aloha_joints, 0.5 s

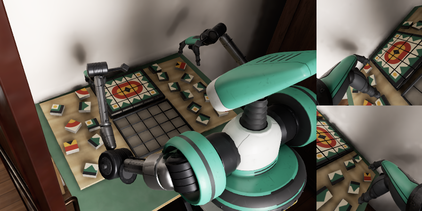R joints 59 31 -22 88 40 -85 6, 652 -233 147, 2 0 -100, 97 25 2, 95, tips 15 -9 124, 24 99 125, 6 103 125, -10 40 67, -22 39 59. L joints 57 23 -15 89 33 -89 1, 650 223 148, 1 0 -100, -97 26 -1, 95, tips 15 9 124, 24 -99 125, 6 -103 125, -10 -40 66, -21 -39 59. Torso joints 183. Base. Camera -258 570 1070, 56 -40 -72, -52 -85 7
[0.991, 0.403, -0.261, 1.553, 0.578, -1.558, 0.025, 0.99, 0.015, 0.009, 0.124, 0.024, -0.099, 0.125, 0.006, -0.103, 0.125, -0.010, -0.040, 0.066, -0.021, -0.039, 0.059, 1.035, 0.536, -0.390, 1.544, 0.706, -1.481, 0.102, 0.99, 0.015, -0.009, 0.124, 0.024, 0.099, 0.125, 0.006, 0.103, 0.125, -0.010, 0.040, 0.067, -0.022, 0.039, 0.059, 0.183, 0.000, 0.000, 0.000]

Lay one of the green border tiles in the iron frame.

[0.991, 0.403, -0.261, 1.553, 0.578, -1.558, 0.025, 0.63, 0.015, -0.009, 0.124, 0.024, -0.083, 0.126, 0.006, -0.086, 0.125, -0.010, -0.040, 0.066, -0.021, -0.039, 0.059, 0.983, 0.550, -0.377, 1.517, 0.774, -1.408, -0.027, 0.63, 0.015, 0.009, 0.124, 0.024, 0.083, 0.126, 0.006, 0.086, 0.125, -0.010, 0.040, 0.067, -0.021, 0.039, 0.059, 0.183, 0.000, 0.000, 0.000]
